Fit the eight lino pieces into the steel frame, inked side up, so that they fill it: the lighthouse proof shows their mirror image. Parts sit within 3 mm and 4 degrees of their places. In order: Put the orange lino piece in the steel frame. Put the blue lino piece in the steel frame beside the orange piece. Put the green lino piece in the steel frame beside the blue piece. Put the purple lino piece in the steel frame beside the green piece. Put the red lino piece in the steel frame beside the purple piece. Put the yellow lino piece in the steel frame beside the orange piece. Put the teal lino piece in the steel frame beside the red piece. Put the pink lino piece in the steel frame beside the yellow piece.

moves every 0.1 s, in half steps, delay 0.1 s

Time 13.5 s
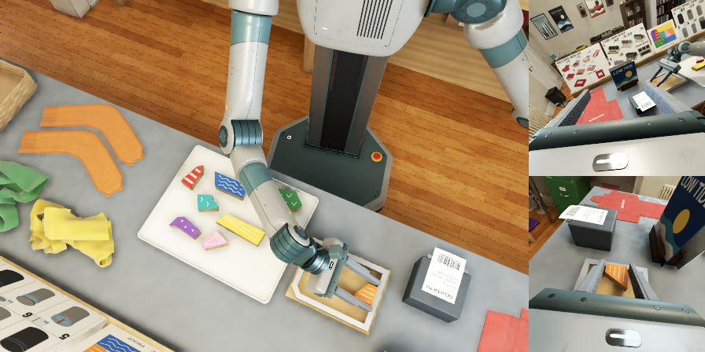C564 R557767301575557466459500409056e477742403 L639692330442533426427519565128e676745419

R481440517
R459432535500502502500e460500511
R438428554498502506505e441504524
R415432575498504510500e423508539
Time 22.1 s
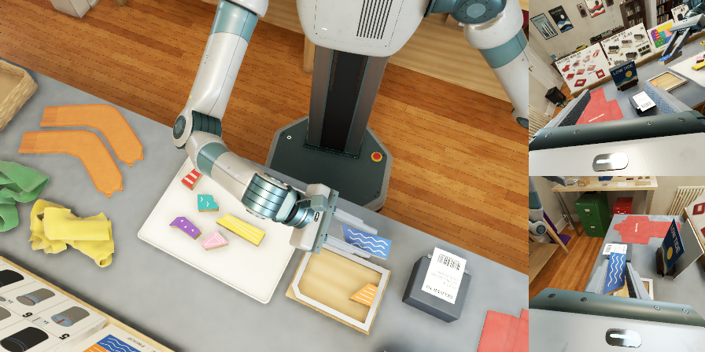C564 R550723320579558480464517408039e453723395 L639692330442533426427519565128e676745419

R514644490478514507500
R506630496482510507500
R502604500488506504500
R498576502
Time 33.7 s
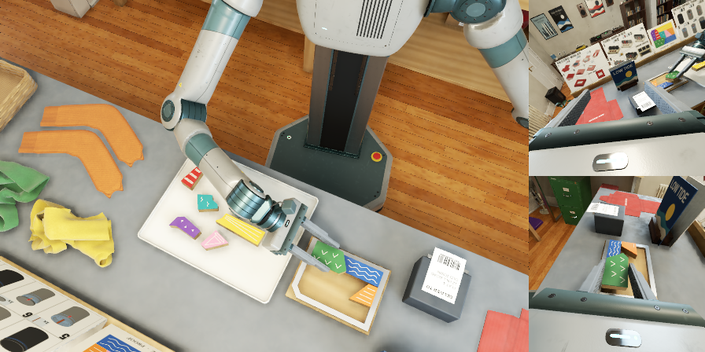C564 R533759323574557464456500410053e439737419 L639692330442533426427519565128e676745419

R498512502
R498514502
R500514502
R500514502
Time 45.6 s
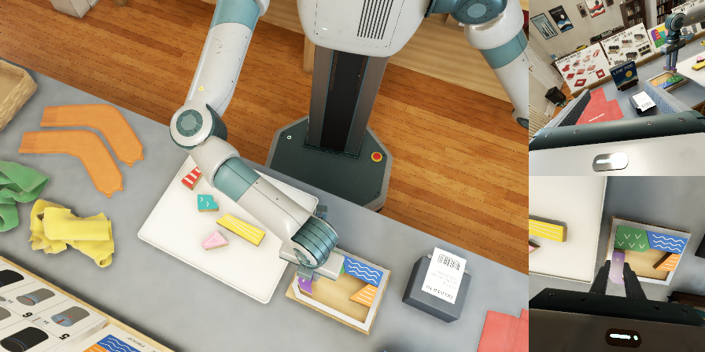C564 R518760314500600501592500460030e461692377 L639692330442533426427519565128e676745419

hold
R498500502500500500500
R500498502
hold
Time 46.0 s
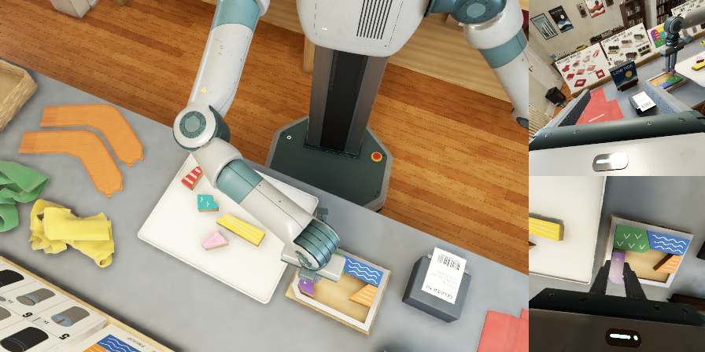C564 R519762314500600500592500461030e462693377 L639692330442533426427519565128e676745419

hold
R498500502498498500500
R498504502
R498508502
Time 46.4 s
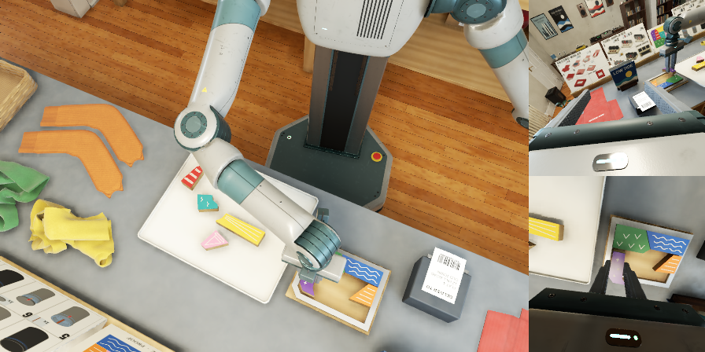C564 R519762313500600500592500461030e462693377 L639692330442533426427519565128e676745419

R498512502
R498514502
R498514504
R500512506
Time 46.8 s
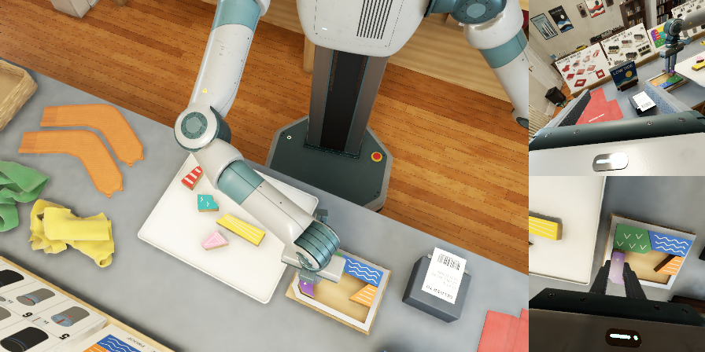C564 R519764313500600500592500461030e462694377 L639692330442533426427519565128e676745419

R500512506
R500510506
R500510504
R500510504
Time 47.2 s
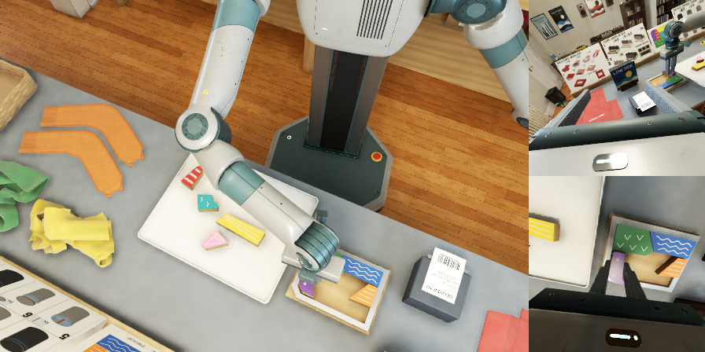C564 R519766314500600500592500461030e462695377 L639692330442533426427519565128e676745419

R498512504
R496512502
R492512502
R492510502
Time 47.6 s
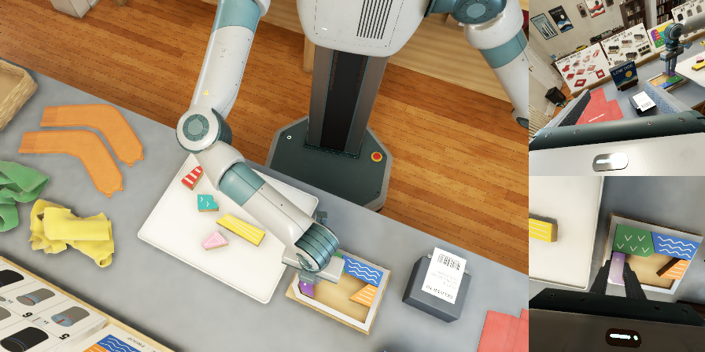C564 R519769314500600500592500461030e462696378 L639692330442533426427519565128e676745419

hold
R496502502
hold
hold
R498500502500500500515
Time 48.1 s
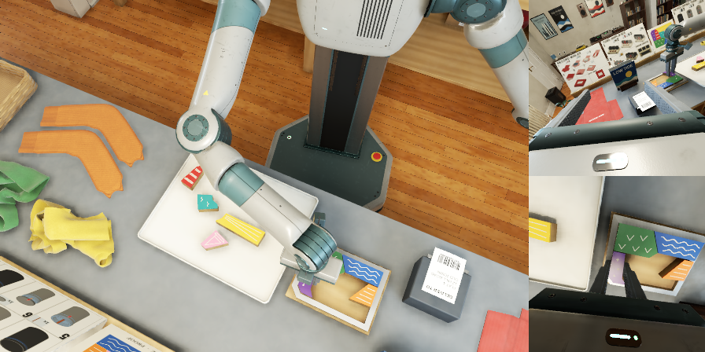C564 R518770314500600500592500462030e462697378 L639692330442533426427519565128e676745419

R498500502500500500507
R498498502
hold
hold
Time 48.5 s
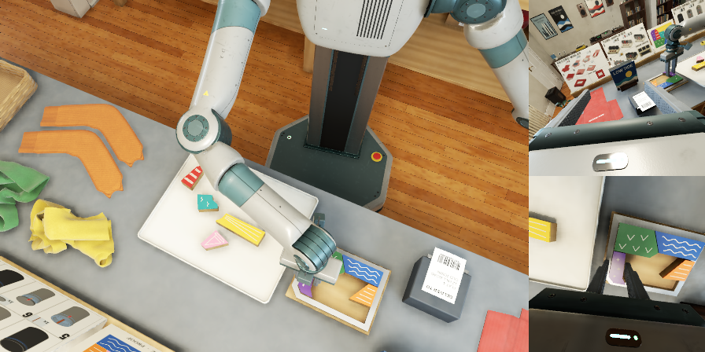C564 R518771314500600500592500462037e462697378 L639692330442533426427519565128e676745419

hold
hold
R498482502
R496466504
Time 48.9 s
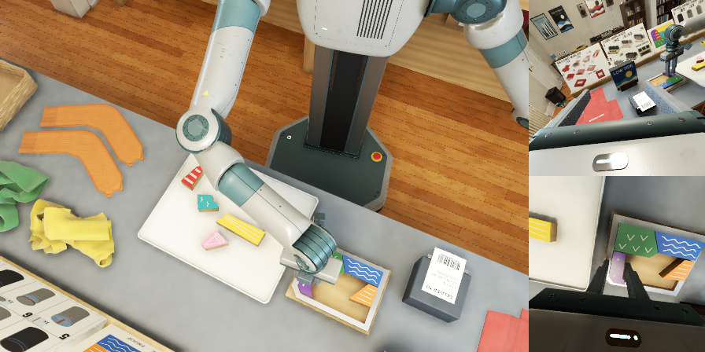C564 R518770314500600500592500462037e462697378 L639692330442533426427519565128e676745419

R490450510498500498500
R481446521498502492500
R461444539495504478500
R442446554493506464514
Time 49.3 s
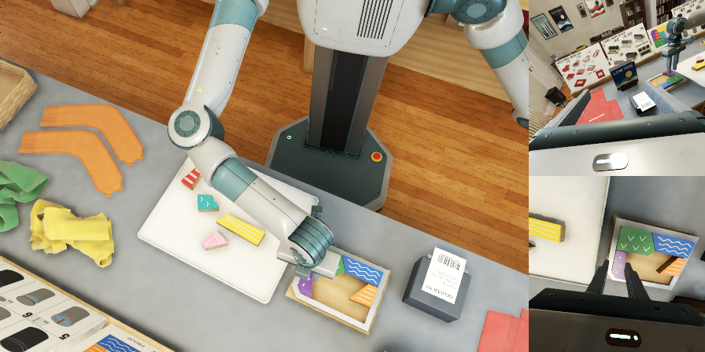C564 R516762316502600499592497461037e458694379 L639692330442533426427519565128e676745419

R430456567488506450500
R428464569484506443500
R430472569482506439500
R432476566480506439500
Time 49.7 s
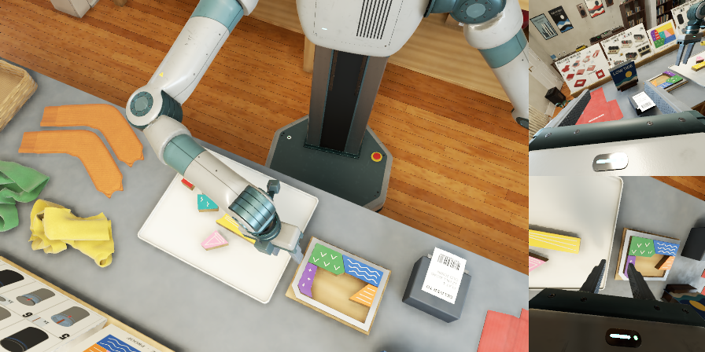C564 R505755326530595490586469459051e433698394 L639692330442533426427519565128e676745419

R432480566478506439500
R428482571476506439500
R419484577472510443500
R409486585472512453500
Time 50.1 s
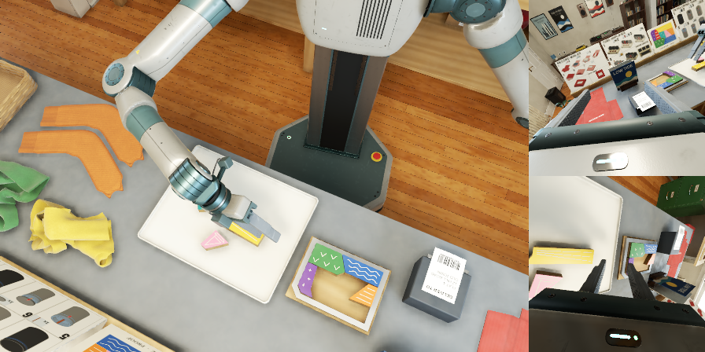C564 R493752338561576477567436463051e411707422 L639692330442533426427519565128e676745419

R399490596477514475500
R395494600486514498500
R399500598499514524500
R407504591511514542500
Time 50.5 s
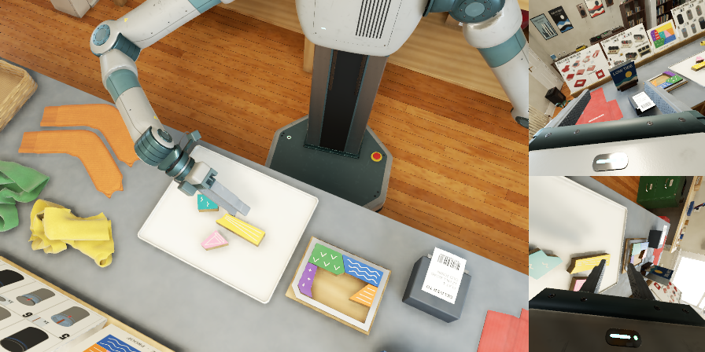C564 R476750354567564463555424467051e399708454 L639692330442533426427519565128e676745419

R419508581522512553500
R427510573530510555500
R430514566534508557500
R430516564536508555500
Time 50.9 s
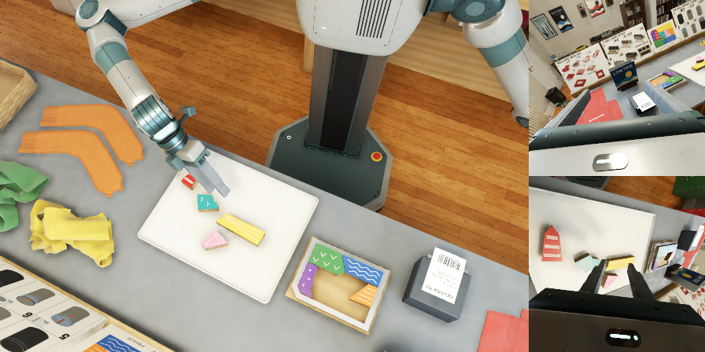C564 R462752368542585468572448454051e393696464 L639692330442533426427519565128e676745419

R426522567538508555500
R424528571540508551500
R428536569538506543500
R434542564533506533500
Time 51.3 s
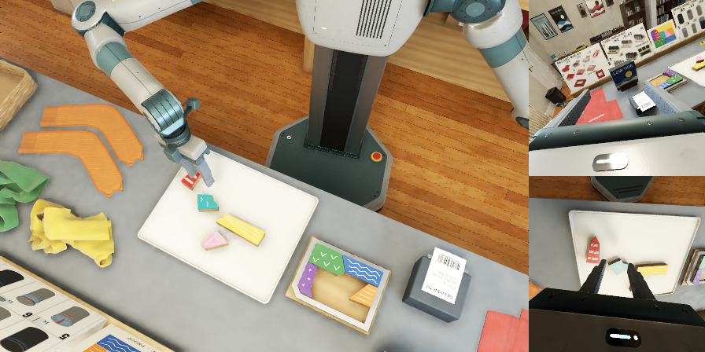C564 R449756379512598487580483443051e392694458 L639692330442533426427519565128e676745419

R452544548523504521500
R469540531
R485526515
hold
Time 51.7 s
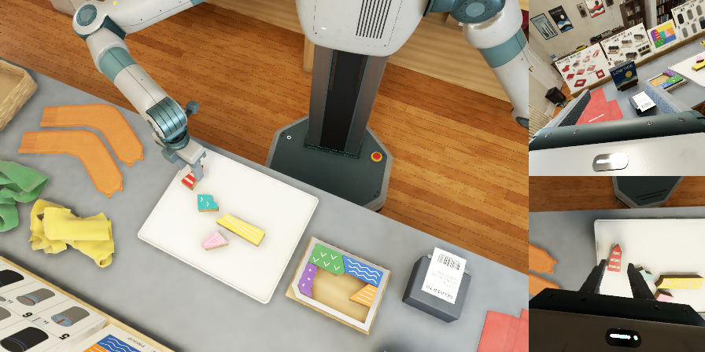C564 R441763386500600499580500440051e393695457 L639692330442533426427519565128e676745419

hold
R502500502
hold
hold
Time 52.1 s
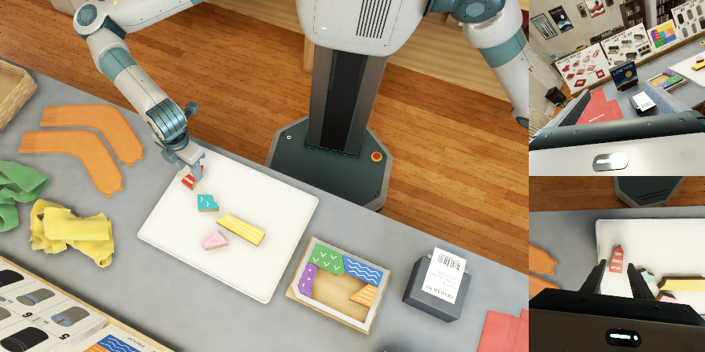C564 R441764387500600500580500440051e393695457 L639692330442533426427519565128e676745419

hold
R500508502500502500500
R500518504
R500528504502502500500
R500528502
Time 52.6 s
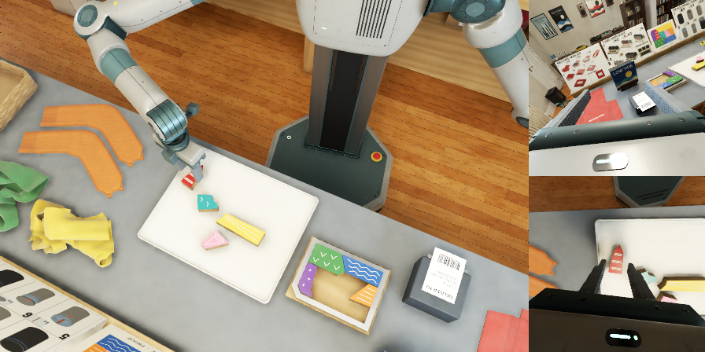C564 R441766387500600500580500440051e393696457 L639692330442533426427519565128e676745419

R500524502
R500518502
R500510502
hold
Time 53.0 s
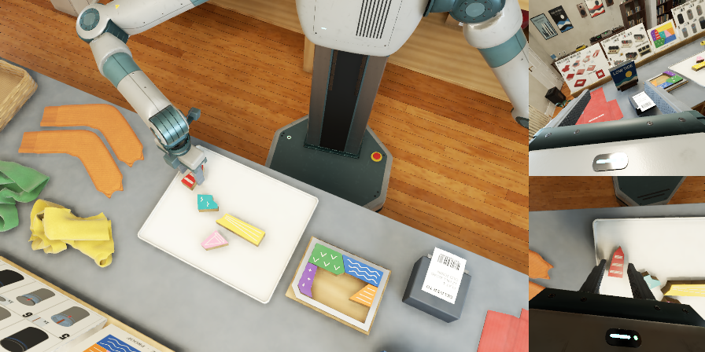C564 R441770387500600501580501439051e394697457 L639692330442533426427519565128e676745419

R500502500
R500500502498500500475
hold
hold
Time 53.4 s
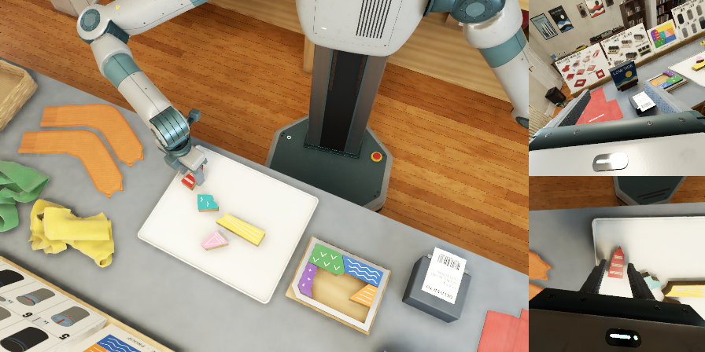C564 R441771387500600501580500439036e394698457 L639692330442533426427519565128e676745419

hold
R500496502
R500488502
R500476502
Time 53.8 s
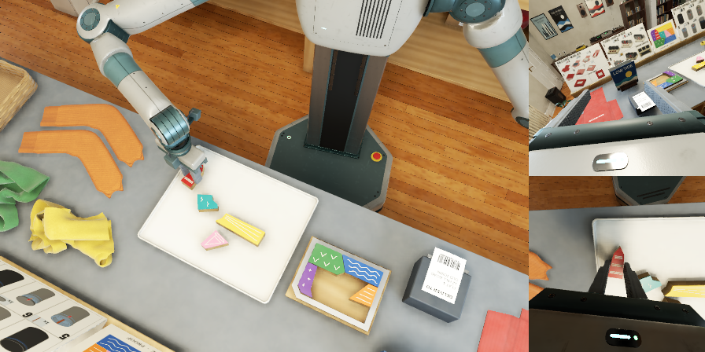C564 R441771387500600500580500439032e394698458 L639692330442533426427519565128e676745419

R500462500
R502454500
R502464502
hold
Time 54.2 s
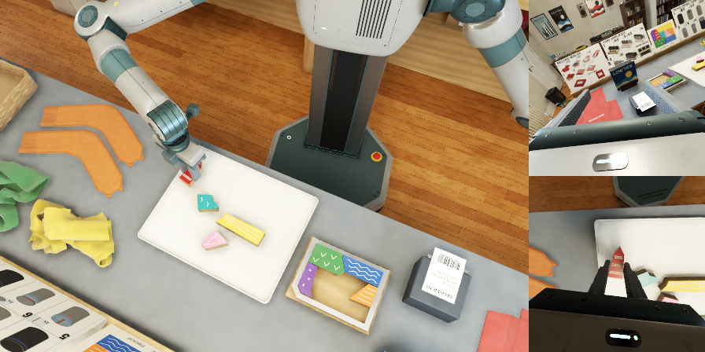C564 R441765387500600500580500439032e393696457 L639692330442533426427519565128e676745419

R500494502
hold
hold
R508482496498508500500
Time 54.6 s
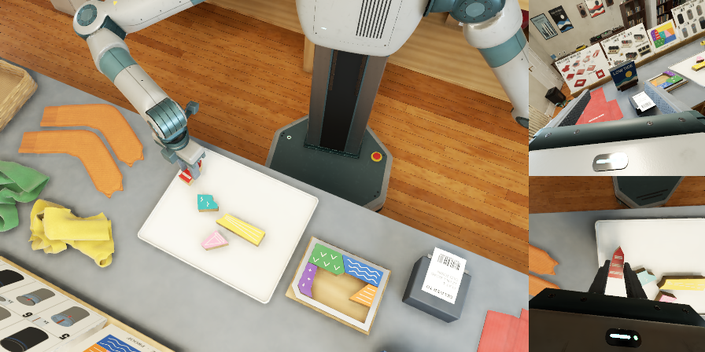C564 R441764387500600500580500439032e393695457 L639692330442533426427519565128e676745419

R518464487496518498500
R533454473490532492500
R545456462486542487500
R552462456479548481500
